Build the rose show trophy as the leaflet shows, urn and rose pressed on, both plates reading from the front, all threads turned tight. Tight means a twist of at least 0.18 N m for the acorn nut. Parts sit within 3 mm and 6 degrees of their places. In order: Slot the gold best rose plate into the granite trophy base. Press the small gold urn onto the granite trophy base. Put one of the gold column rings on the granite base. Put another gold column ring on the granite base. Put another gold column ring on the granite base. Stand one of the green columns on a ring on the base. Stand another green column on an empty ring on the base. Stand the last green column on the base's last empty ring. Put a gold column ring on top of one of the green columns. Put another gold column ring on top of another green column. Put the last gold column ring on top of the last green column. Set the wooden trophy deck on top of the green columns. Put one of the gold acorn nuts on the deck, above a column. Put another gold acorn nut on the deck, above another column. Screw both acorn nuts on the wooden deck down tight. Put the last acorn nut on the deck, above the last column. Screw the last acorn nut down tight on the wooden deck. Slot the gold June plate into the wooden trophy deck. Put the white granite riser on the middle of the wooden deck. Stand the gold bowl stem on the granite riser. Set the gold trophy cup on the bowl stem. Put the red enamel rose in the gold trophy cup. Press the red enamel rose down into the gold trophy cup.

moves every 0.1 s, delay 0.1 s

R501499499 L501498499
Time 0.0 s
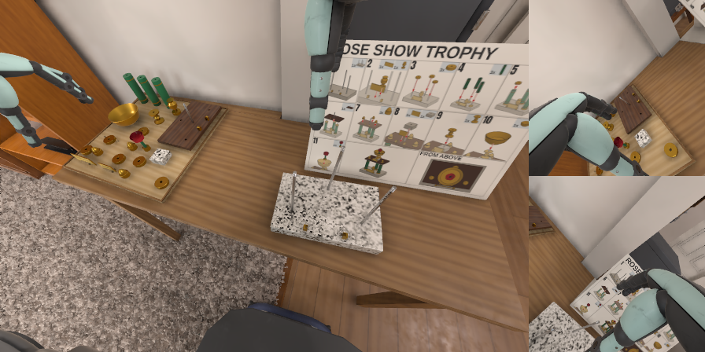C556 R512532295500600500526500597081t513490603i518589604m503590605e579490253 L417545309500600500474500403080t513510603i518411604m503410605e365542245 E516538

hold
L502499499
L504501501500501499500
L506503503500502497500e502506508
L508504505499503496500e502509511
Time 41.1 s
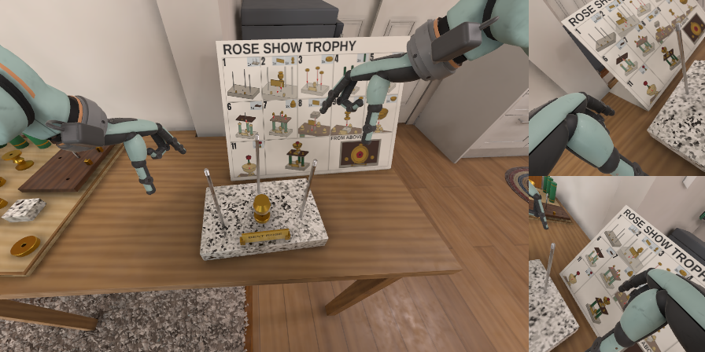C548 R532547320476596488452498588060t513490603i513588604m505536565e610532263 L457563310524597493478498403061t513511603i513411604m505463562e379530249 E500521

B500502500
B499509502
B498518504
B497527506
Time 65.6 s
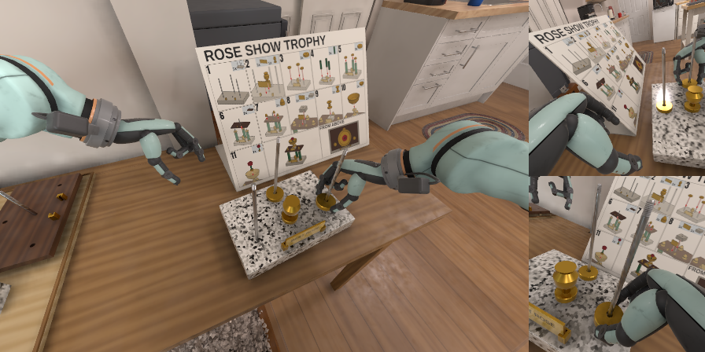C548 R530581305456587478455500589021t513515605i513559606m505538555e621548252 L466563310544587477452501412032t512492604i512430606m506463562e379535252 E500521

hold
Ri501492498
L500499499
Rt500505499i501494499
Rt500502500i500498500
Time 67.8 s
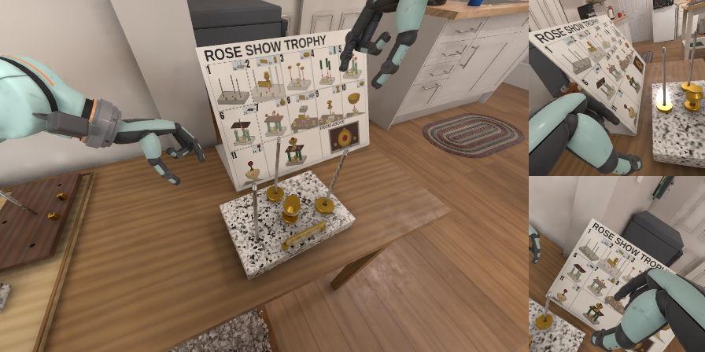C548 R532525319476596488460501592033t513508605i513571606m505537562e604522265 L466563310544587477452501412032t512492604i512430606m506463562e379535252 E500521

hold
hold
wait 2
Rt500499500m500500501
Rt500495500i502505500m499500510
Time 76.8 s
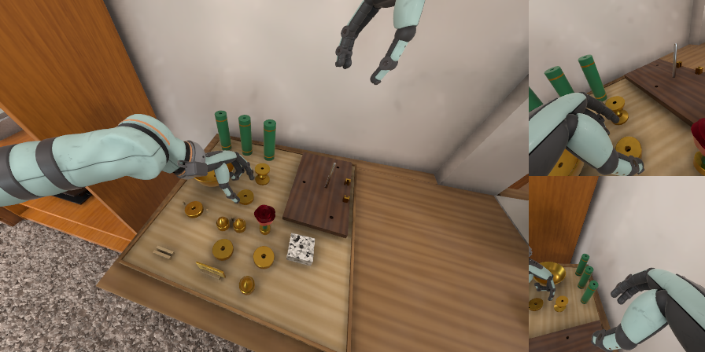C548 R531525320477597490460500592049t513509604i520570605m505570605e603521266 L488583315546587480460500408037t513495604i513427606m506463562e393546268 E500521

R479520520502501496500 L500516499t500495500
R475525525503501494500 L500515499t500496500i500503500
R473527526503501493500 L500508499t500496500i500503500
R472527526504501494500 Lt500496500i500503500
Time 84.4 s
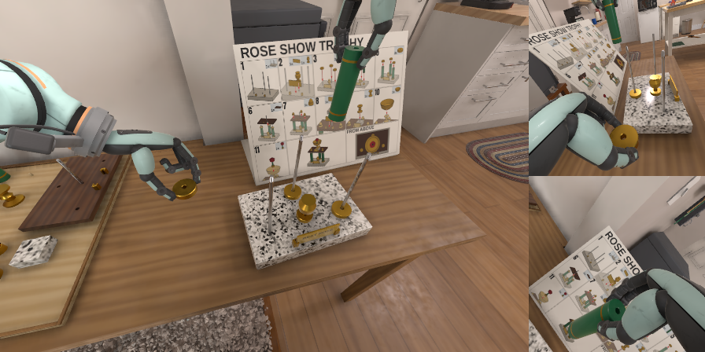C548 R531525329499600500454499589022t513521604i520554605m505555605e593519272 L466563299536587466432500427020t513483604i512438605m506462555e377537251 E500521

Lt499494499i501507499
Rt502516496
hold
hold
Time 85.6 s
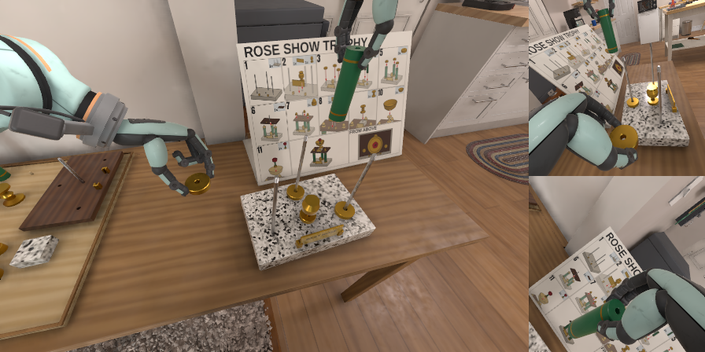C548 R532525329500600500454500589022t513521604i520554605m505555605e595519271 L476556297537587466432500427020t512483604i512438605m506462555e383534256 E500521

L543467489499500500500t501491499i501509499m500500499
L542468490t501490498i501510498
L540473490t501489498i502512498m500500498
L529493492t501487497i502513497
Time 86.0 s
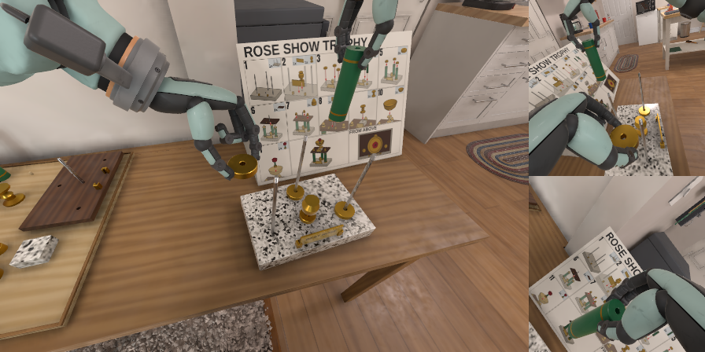C548 R532525329500600500454500589022t513521604i520554605m505555605e595519271 L495542293536587465432499427019t513482604i512438606m506462554e396527268 E500521

L515512495t501486497i502514497
L505511497t501488497i501512497
Lt501493499i501507499
Lt501494499i501506499m500500501
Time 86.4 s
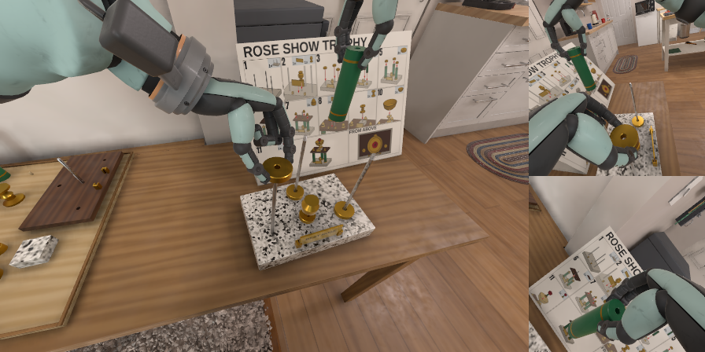C548 R532525329500600500454500589022t513521604i520554605m505555605e595519271 L503544291536586465432499427019t513482604i513439605m506462553e402526272 E500521

hold
L500499499i500506499
L499501500501500500500m500500501
L499503500
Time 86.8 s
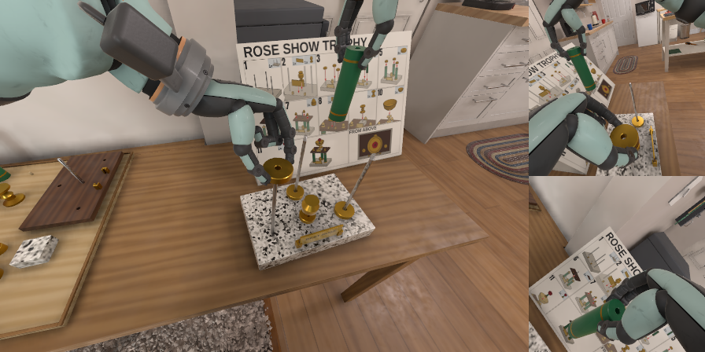C548 R532525329500600500454500589022t513521604i520554605m505555605e595519271 L503544291536586465432499427020t513483604i513438606m506462554e402526272 E500521

L500504499501500500500
L500503499
L500503499
L500503499
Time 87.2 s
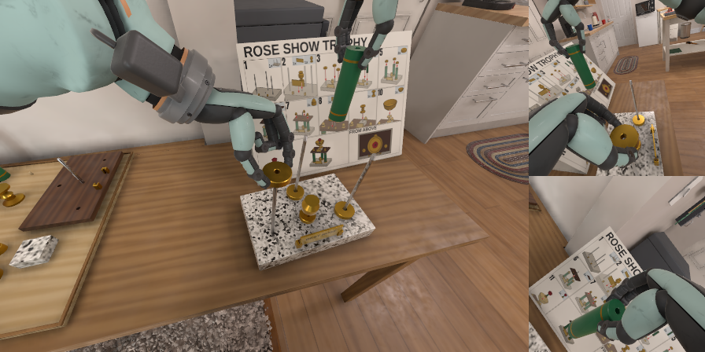C548 R532525329500600500454500589022t513521604i520554605m505555605e595519271 L503546291536587466432500427020t513483604i513438605m506462554e401527272 E500521

L500503499
L500502499
L500501498
hold
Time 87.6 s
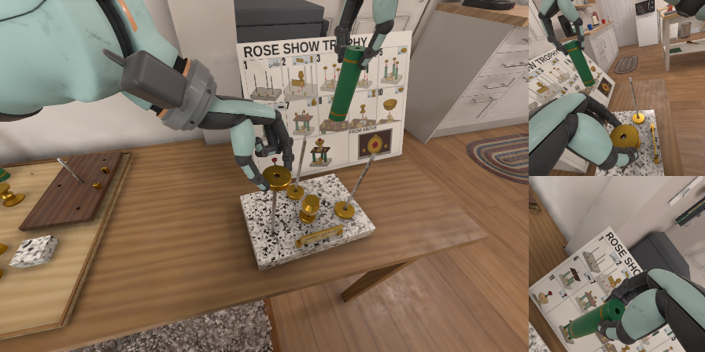C548 R532525329500600500454500589022t513521604i520554605m505555605e595519271 L503548291536587466432500427020t513483604i513438605m506462554e401528272 E500521

hold
hold
L500511499
L500524499
L499532499e498516502
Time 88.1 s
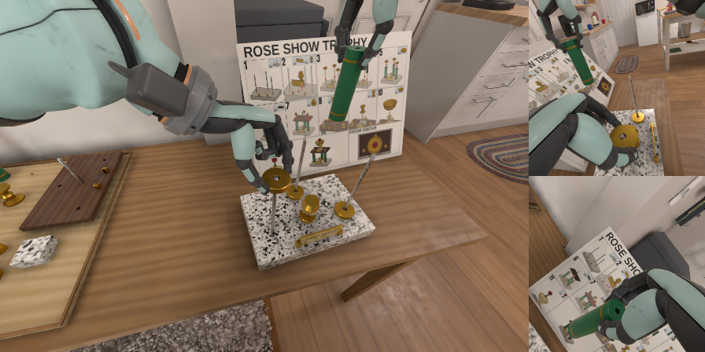C548 R532525329500600500454500589022t513521604i520554605m505555605e595519271 L503550291536587466432500427019t513482604i513438605m506462554e401529272 E500521

L499536499
L500537499
L500537499
L500537499
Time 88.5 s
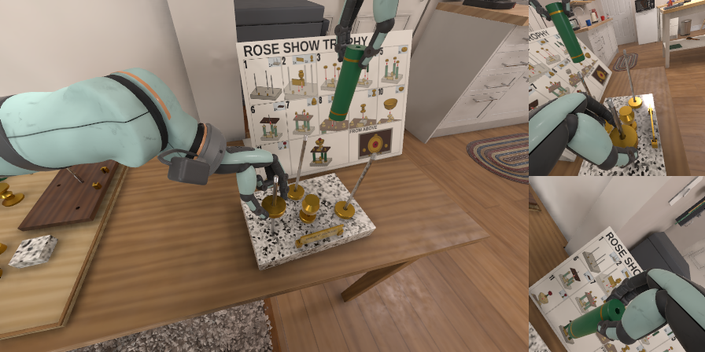C548 R532525329500600500454500589022t513521604i520554605m505555605e595518271 L503566291536587466432500427019t513482604i513438605m506462554e399537272 E500521

L499534499
L499526499
L500517499
L500508499
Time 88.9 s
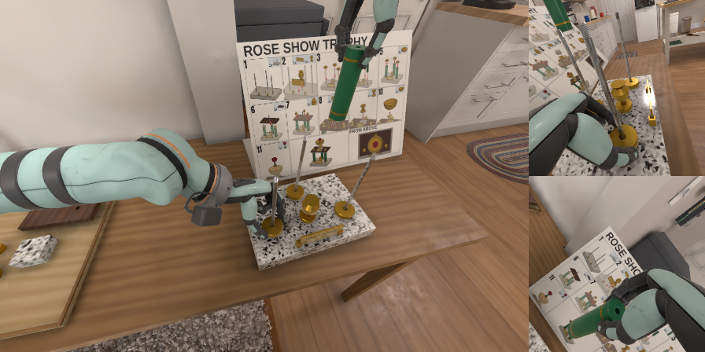C548 R532525329500600500454500589022t513521604i520554605m505555605e595518271 L503581291536587466432500427019t514482604i513438605m506462554e398546273 E500521

hold
Lt500493499i501507499
Lt500492499i501509499
R498498498 Lt500493499i500507499
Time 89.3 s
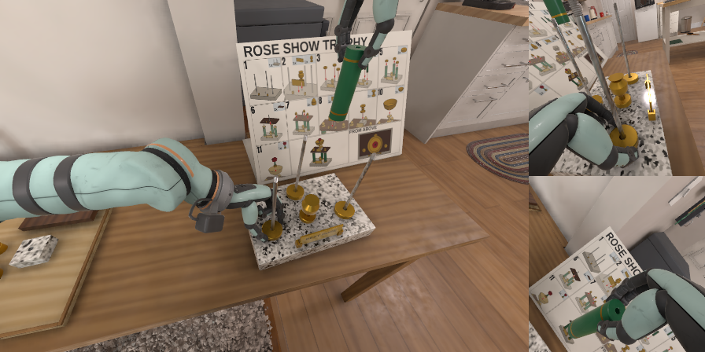C548 R532525329500600500454500589022t513521604i520554605m505555605e595518271 L503584291536587467432501427019t514482604i513438605m506462554e398547273 E500521

R491495490 Lt500498500i500502500
R482491481 L500498498t500501500i500499500
R472488472500500501500 Lt500501500i500498500
R467488468 L500496499t500502500i500498500
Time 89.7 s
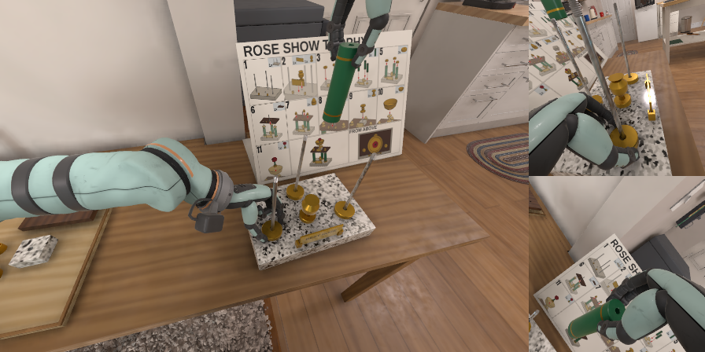C548 R526523323500600500455500589022t513521604i520554605m505555605e594516270 L503583291536587467432500427021t514484605i513437606m506462554e398547273 E500521

R473494473 L500484499t500502500i500497500
R482501481 L500470499t500506500i500495500m500500501
R492503490 L501457499t499507500i500494500m500501504
R498500497 L501448499m500501506
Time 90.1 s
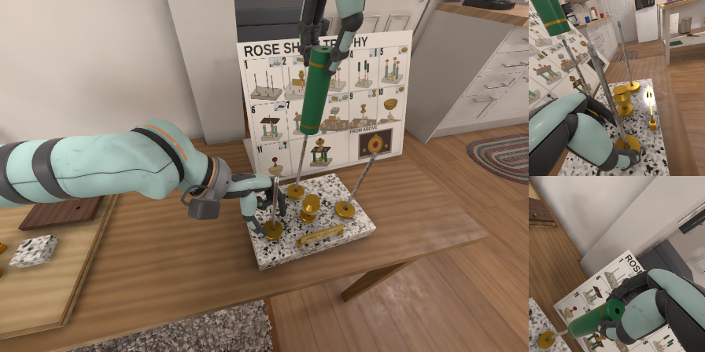C548 R516522313499600500455499589022t513521604i520554605m505555605e590512270 L503575291536587466432500427027t514487605i513433606m506462555e399543273 E500521

L500445499m500501506
L499445499
L495450503501499501500
L488461509502498502500m500500501
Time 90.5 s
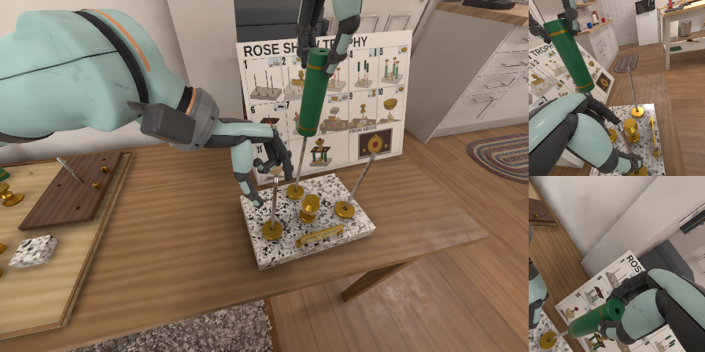C548 R516522313499600500454499589022t513521604i520554605m505555605e590512270 L502551292536587467432500427032t513491605i513430606m506464561e400531272 E500521

L475483519503496504500
L464504528504494506500
L460513531504494508500
L460513531504493508500
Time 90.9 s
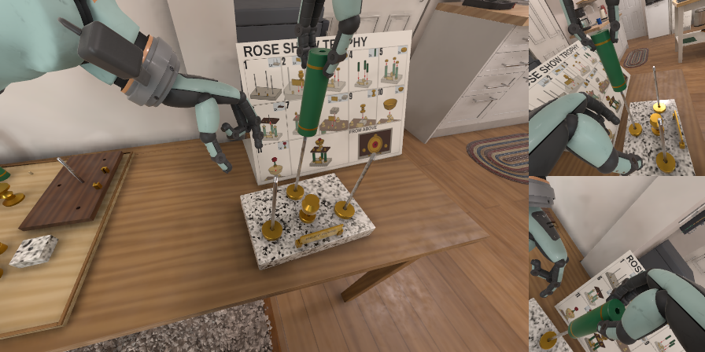C548 R516522314499600500454499589022t513521604i520554605m505555605e590512270 L490547302532591473437499422032t513492605i513430606m506464562e396527268 E500521

L460513531505493508500
L461513529505494508500
L468511524504494507500e493502494
L476508519503495505500
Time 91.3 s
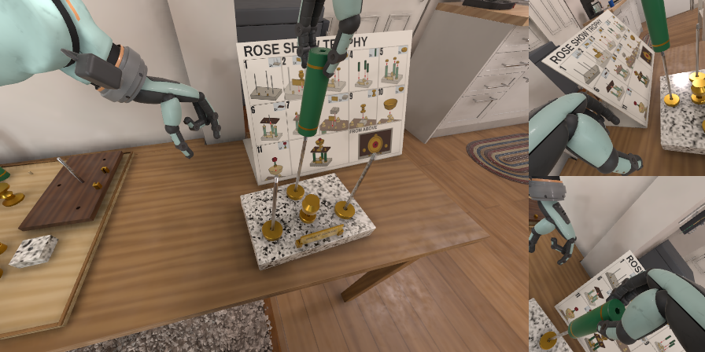C548 R516522313499600500454499589022t513521604i520554605m505555605e590512270 L472553316524595482445498416032t513492605i513430606m506464562e390529263 E500521

L487503510502498503500
hold
L500499499
hold
hold
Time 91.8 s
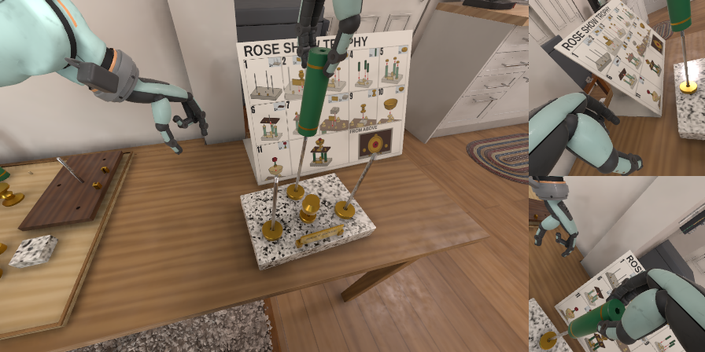C548 R516522313499600500454499589022t513521604i520554605m505555605e590512270 L467555320521597485448498415032t513492605i513430606m506464562e389529262 E500521

hold
L501498499
R501498498 L502498499
Ri498491497
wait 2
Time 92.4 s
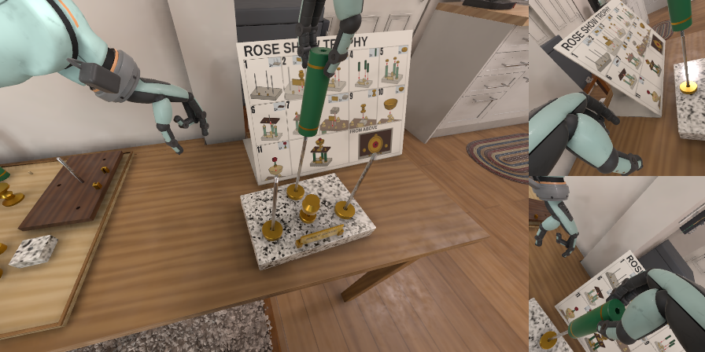C548 R516522313499600500454499589022t513521604i520554605m505555605e590512270 L467555320520597485448497415032t513492605i513430606m506464562e389529262 E500521

R501500499
R501502499
R500502499
R500502499
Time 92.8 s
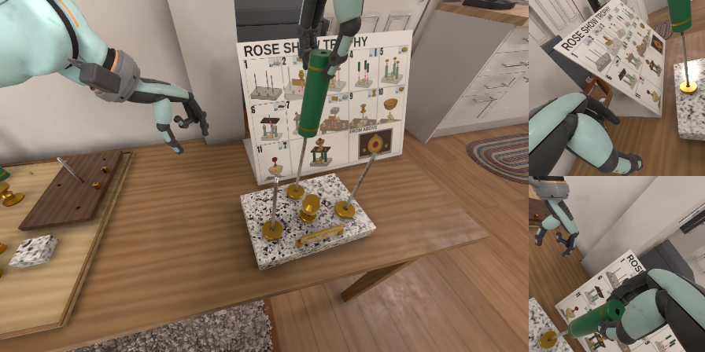C548 R516523313499600500454499589022t513521604i520554605m505555605e590512270 L467555320521597485448498415032t513492605i513430606m506464562e389529262 E500521

R500503499
R501503498
R501503498
R500503499
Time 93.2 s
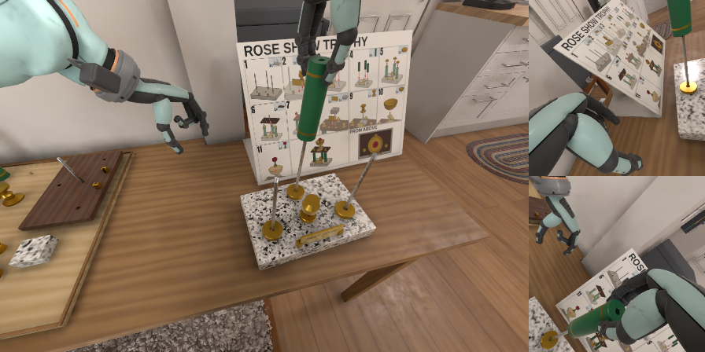C548 R516525313499600500454499589022t513521604i520554605m505555605e591513270 L467555320521597485448498415032t513492605i513430606m506464562e389529262 E500521

hold
hold
R501499499
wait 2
R500505498
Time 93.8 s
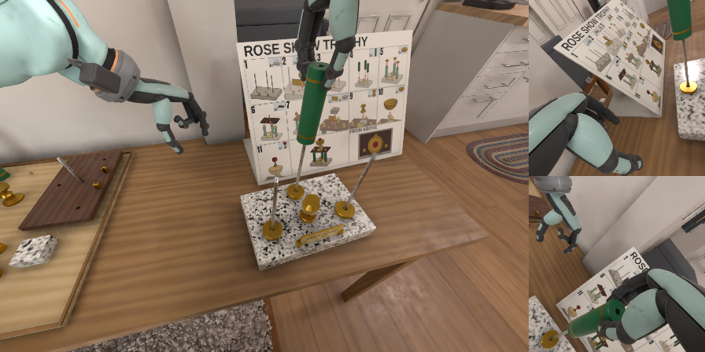C548 R516526313499600500454499589022t513521604i520554605m505555605e591514271 L467555320521597485448498415032t513492605i513430606m506464562e389529262 E500521

R500513498
R500517499
R500518499
R500524499
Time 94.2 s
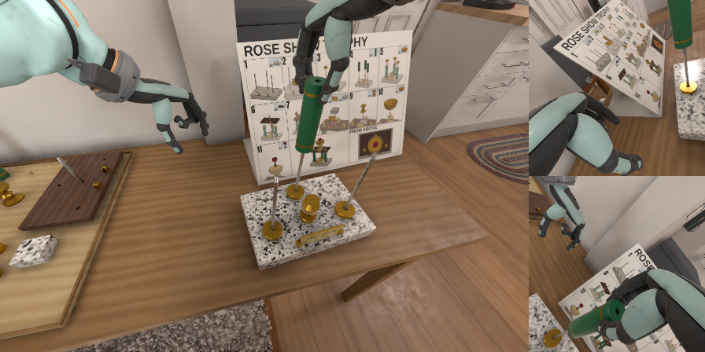C548 R516531313499600500454499589022t513521604i520554605m505555605e593516271 L467555320521597485448497415032t513492605i513430606m506464562e389529262 E500521

R500530499
R501533499
R501533499
R500530499
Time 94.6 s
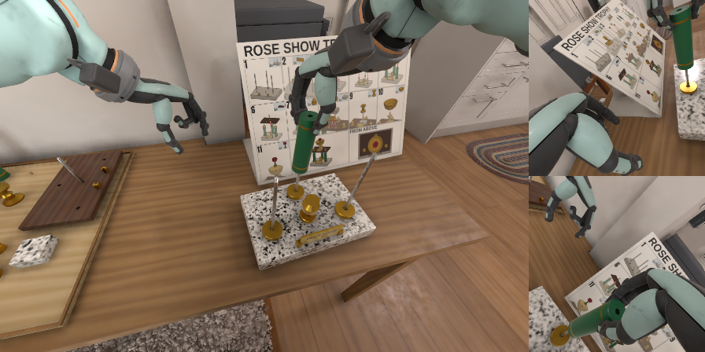C548 R516545313499600500454499589022t513521604i520554605m505555605e596523272 L467555320521597485448498415032t513492605i513430606m506464562e389529262 E500521

R500527499
R501521499
R501514498
R500506498t500516496i499492498m500493498
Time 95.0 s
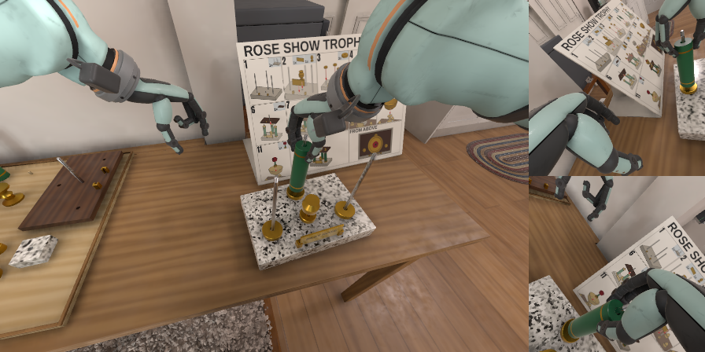C548 R516557313499600500454499589022t514520604i520554605m505555605e598530273 L467555320521597485448498415032t513492605i513430606m506464562e389529262 E500521

hold
hold
Rt500512497i499494498m500494498
Rt500504499i499498499m500498499
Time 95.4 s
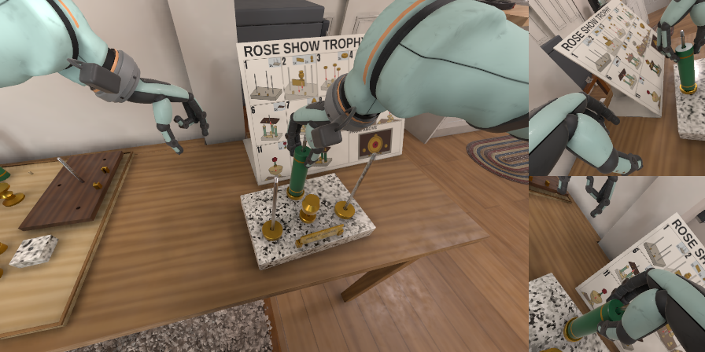C548 R516559313499600500455499589022t513521604i520554605m505555605e598531273 L467555320521597485448498415032t513492605i513430606m506464562e389529262 E500521

Rt501499500i500501500m500501500
R501497500t501499500i500501500
R501488499t501499500i500502500m500502500
R500476499t500498500i500503500m500502500
R500464499t500495500i500507500m500506500
